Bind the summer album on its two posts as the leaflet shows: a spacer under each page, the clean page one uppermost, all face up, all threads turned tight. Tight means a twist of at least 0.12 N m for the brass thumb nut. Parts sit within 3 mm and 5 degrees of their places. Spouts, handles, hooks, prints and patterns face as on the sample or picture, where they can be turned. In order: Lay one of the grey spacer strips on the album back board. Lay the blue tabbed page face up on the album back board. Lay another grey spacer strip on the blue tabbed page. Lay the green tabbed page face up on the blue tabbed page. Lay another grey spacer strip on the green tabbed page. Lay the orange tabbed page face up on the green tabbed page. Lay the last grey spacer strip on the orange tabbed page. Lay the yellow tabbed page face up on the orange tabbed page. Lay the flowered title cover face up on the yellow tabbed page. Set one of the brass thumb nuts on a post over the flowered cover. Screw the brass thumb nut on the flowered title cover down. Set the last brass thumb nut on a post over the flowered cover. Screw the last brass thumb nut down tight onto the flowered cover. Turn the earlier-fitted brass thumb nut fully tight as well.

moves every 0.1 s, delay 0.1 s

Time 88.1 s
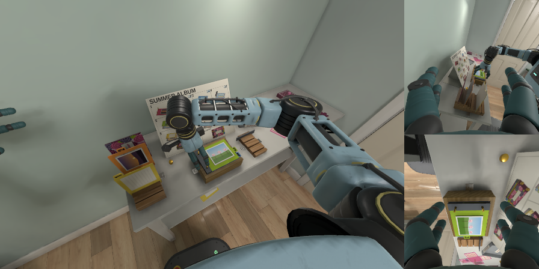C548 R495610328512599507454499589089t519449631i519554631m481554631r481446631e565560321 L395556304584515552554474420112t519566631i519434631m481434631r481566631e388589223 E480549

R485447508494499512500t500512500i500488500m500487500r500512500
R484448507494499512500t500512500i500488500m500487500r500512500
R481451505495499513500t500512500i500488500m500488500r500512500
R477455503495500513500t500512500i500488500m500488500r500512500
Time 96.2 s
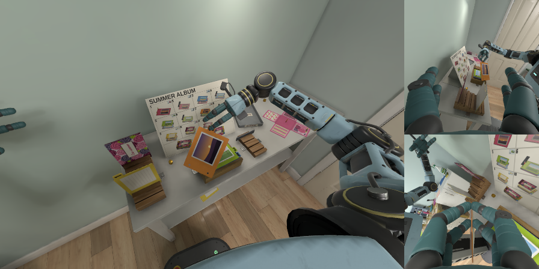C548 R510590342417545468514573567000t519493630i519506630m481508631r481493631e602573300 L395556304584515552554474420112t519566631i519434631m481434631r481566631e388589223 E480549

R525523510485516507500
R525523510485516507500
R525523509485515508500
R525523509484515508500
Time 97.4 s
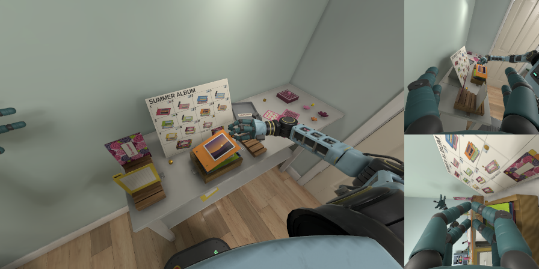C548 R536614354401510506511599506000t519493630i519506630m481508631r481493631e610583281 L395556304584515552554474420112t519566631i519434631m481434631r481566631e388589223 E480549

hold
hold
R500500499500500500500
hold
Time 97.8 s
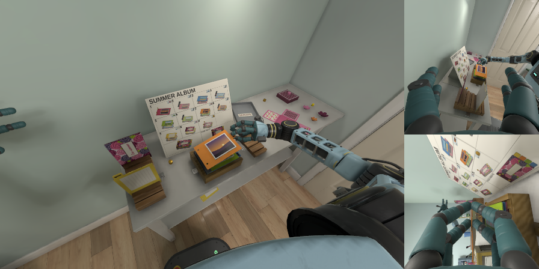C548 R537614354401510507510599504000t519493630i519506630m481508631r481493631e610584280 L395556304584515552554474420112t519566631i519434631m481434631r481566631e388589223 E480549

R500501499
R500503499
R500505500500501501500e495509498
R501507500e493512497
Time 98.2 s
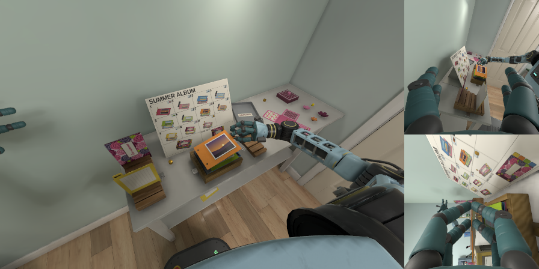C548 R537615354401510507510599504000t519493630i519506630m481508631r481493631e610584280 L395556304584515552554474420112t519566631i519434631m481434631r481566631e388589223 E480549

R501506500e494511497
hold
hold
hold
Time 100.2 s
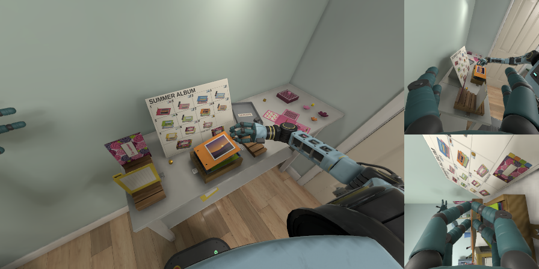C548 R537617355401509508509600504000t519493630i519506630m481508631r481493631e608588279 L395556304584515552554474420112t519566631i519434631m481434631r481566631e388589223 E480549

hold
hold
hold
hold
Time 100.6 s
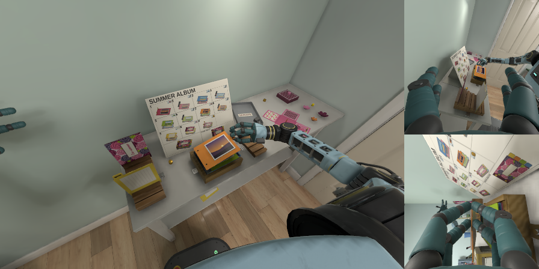C548 R537617355401509508509600504000t519493630i519506630m481508631r481493631e608588279 L395556304584515552554474420112t519566631i519434631m481434631r481566631e388589223 E480549

R501501498
R501503498500500501500e495507499
R501504498e494509498
R501504499e493510498
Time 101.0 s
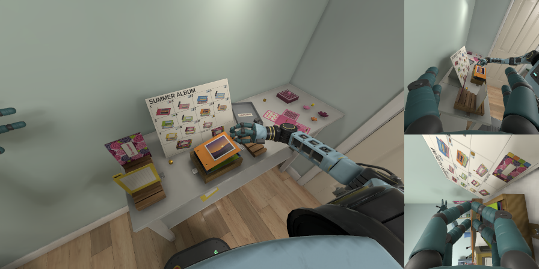C548 R537618354401508508508600504000t519493630i519506630m481508631r481493631e607589279 L395556304584515552554474420112t519566631i519434631m481434631r481566631e388589223 E480549

R501504499e494508499
R500504499e494509499
R500506499499500501500e492510500
R500508500499500502500e490512500
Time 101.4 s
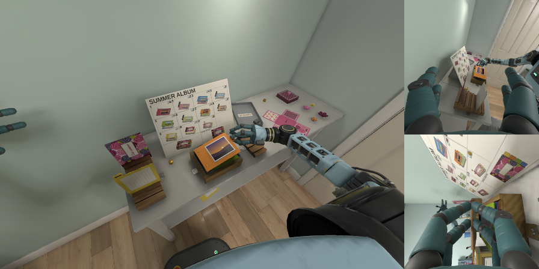C548 R537620354401508508508600504000t519493630i519506630m481508631r481493631e606592278 L395556304584515552554474420112t519566631i519434631m481434631r481566631e388589223 E480549

R501511500498500503500e488513501
R501511500e487513501
R501512499498500503500e487512501
R500510499e488511501
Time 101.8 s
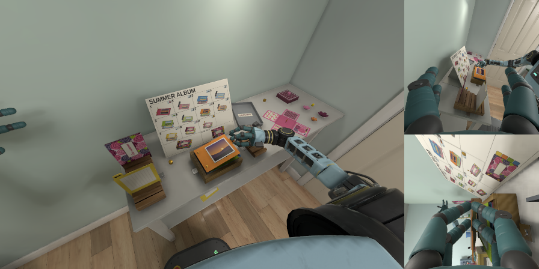C548 R537624355400505508505600502000t519493630i519506630m481508631r481493631e601597278 L395556304584515552554474420112t519566631i519434631m481434631r481566631e388589223 E480549

R500508499499500502500
hold
hold
R500499499
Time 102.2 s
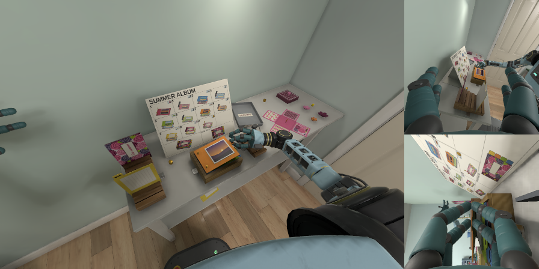C548 R537626355400503508503600501000t519493630i519506630m481508631r481493631e599599278 L395556304584515552554474420112t519566631i519434631m481434631r481566631e388589223 E480549

hold
Rm500496498
R501499499t500500499i500499499m500498499r500502499
R501498499t500497500i500503500m500502499r500498499
R501498499501500498500t500496501i500505501m500504500r500495500
R501498499502500496500t500496501i500505501
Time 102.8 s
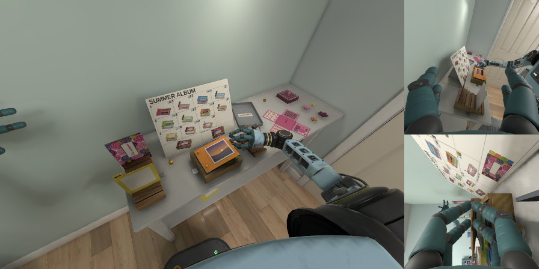C548 R537626355400503508503600501000t519491630i519507630m481509631r481492631e599599278 L395556304584515552554474420112t519566631i519434631m481434631r481566631e388589223 E480549

R500499499505500492500
R500498499507500489500
R501498500509500485500
R502498500509500483500
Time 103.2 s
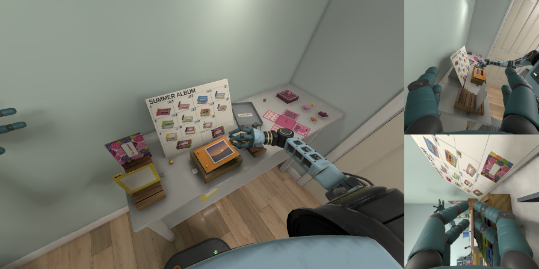C548 R537626355401513508513599506007t519488631i519511631m481512631r481488631e603596277 L395556304584515552554474420112t519566631i519434631m481434631r481566631e388589223 E480549

R503498501509500482500
R504498501509500483500
R506498502508500485500
R507498502507500488500
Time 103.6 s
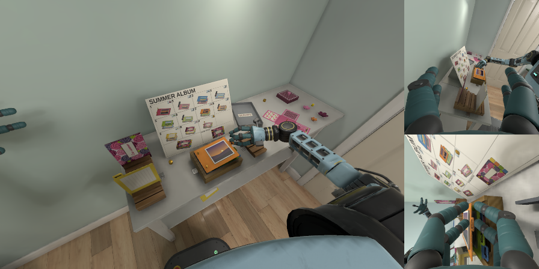C548 R538626355406532511533593517008t519488631i519512631m481512631r481488631e608589277 L395556304584515552554474420112t519566631i519434631m481434631r481566631e388589223 E480549

R506499502505500492500
hold
hold
hold
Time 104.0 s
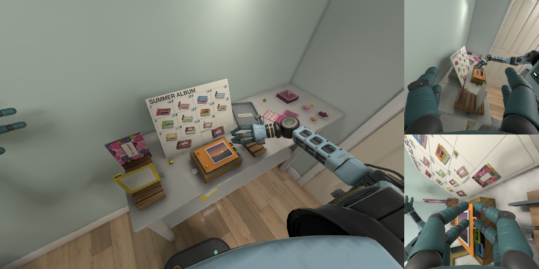C548 R540626356409540513542588521008t519488631i519512631m481512631r481488631e610587277 L395556304584515552554474420112t519566631i519434631m481434631r481566631e388589223 E480549

R504495499504501498500t500494500i500506500m500506500r500494500
R507491500508503495500t500482500i500518500m500518500r500482500
R510487500512504492500t500472500i500529500m500529500r500471500
R510486501514505491500t500465500i500536500m500536500r500464500
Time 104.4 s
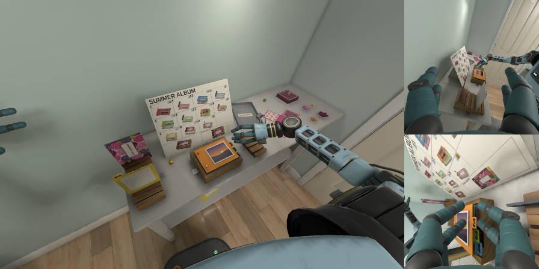C548 R541624356411542517545585525029t519476631i519522632m481522631r481478632e611586276 L395556304584515552554474420112t519566631i519434631m481434631r481566631e388589223 E480549

R511486501516505490500t500463499i500539499m500539499r500461499
R512487502516505490500t500468496i500535496m500535496r500466496e513483485
R514490502516505490500i500523495e511486485
R515492503516505490500
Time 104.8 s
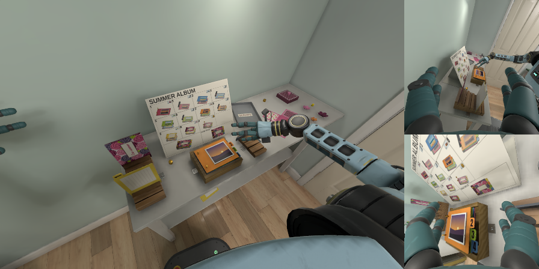C548 R546619358419549532559572538112t519430629i519568630m481568630r481433630e617578269 L395556304584515552554474420112t519566631i519434631m481434631r481566631e388589223 E480549

R516494504516505490500m500504498r500495498
R517495504516506490500
R517496504516506491500
R516498504516506491500
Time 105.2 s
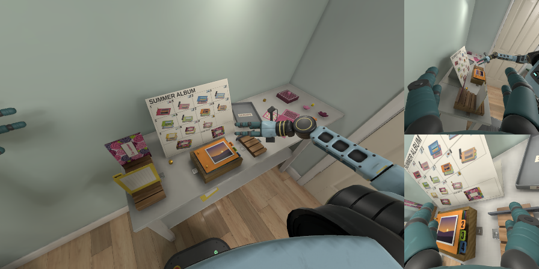C548 R551618359427551545568558545112t519428628i519572628m481572628r481428628e618577265 L395556304584515552554474420112t519566631i519434631m481434631r481566631e388589223 E480549

R514501504516505490500
R512505504516505490500
R510508505516505490500
R508511505516506490500
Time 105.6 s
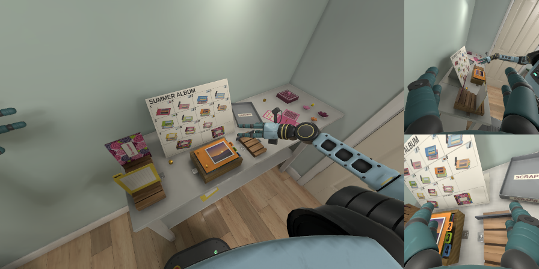C548 R556618362436549559577540550112t519428628i519572628m481572628r481428628e619578259 L395556304584515552554474420112t519566631i519434631m481434631r481566631e388589224 E480549

R507514505516506490500e501498497
R507516505516506490500e501498499
R507516505516505490500
R506516505516505490500
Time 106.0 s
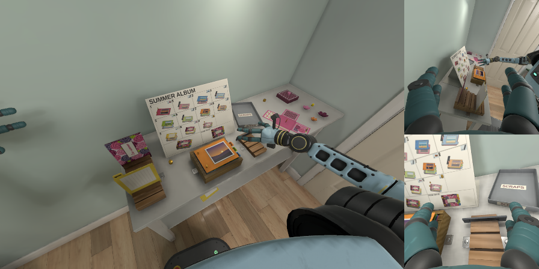C548 R559624364448543573585518550112t519428628i519572628m481572628r481428628e619579257 L395556304584515552554474420112t519566631i519434631m481434631r481566631e388589224 E480549

R505514505515505491500
R504512504512504492500
R503508502508503495500
hold
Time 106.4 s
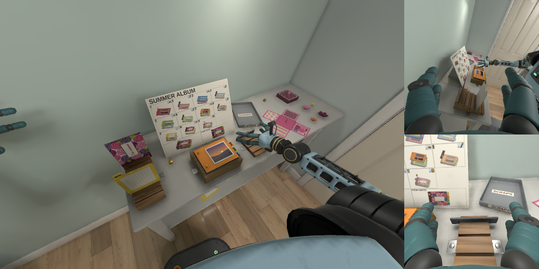C548 R561628366455536582588501547112t519428628i519572628m481572628r481428628e614588253 L395556304584515552554474420112t519566631i519434631m481434631r481566631e388589224 E480549

hold
hold
hold
R498505504
R496511508
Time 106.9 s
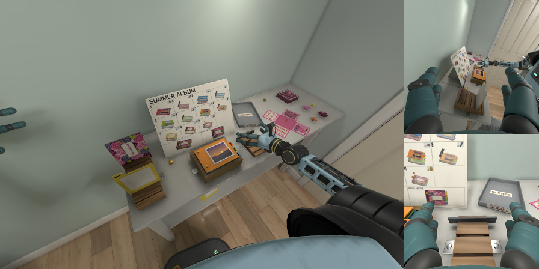C548 R561629366456535582588501547112t519428628i519572628m481572628r481428628e613590253 L395556304584515552554474420112t519566631i519434631m481434631r481566631e388589224 E480549

R494514512
R494514512
R494511511
R495508510
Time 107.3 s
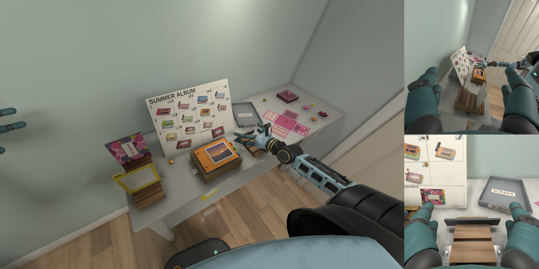C548 R559633370456535582588501547112t519428628i519572628m481572628r481428628e611592256 L395556304584515553554474420112t519566631i519434631m481434631r481566631e388589224 E480549

R497504506
hold
hold
Rt500506503i500494503m500494503r500507503
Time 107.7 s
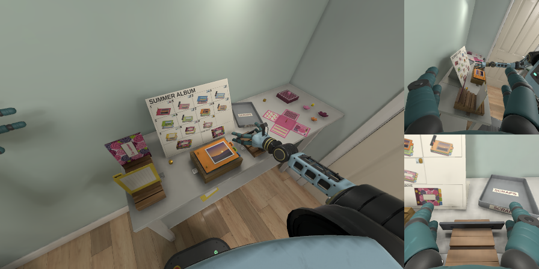C548 R558635373456536582588501547112t519428628i519572628m481572628r481428628e610593259 L395556304584515552554474420112t519566631i519434631m481434631r481566631e388589223 E480549

Rm500490503
Rt500506503m500496503
Rt500505501i500495501m500497501r500504501
Ri500496501m500497501r500499500
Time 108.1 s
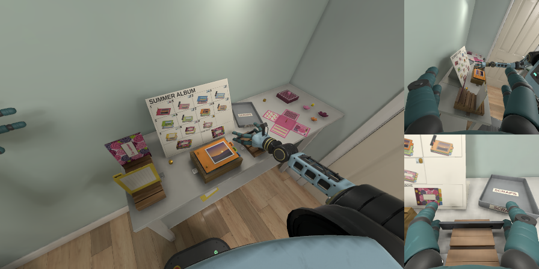C548 R558635373456536582588501547112t519435631i519566631m481567630r481433630e610593259 L395556304584515552554474420112t519566631i519434631m481434631r481566631e388589224 E480549

Rt500501500m500499500r500504501
Rt500503501i500493502m500495502r500509503
Rt500504502i500491503m500493503r500512504
Rt500506501i500491502m500490504r500513503
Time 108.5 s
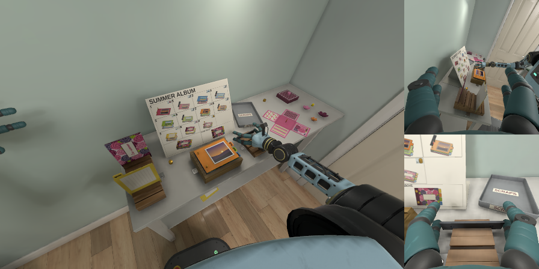C548 R558635373456536582588501547104t519439632i519559633m481567630r481435631e610593259 L395556304584515552554474420112t519566631i519434631m481434631r481566631e388589224 E480549

Rt500504501i500494501r500512503
hold
hold
R501491500
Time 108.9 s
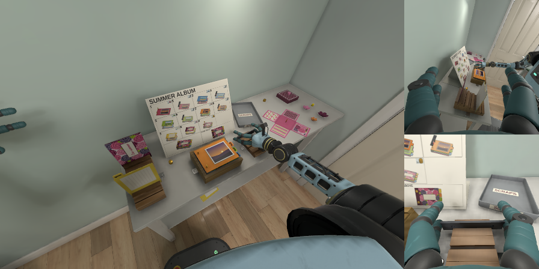C548 R558635373456536582588501547095t519443633i519554633m481567630r481436631e610593259 L395556304584515552554474420112t519566631i519434631m481434631r481566631e388589224 E480549

R500482499500499499500
R496473498499497496500
R491470496498494491500
R487470494496490487500
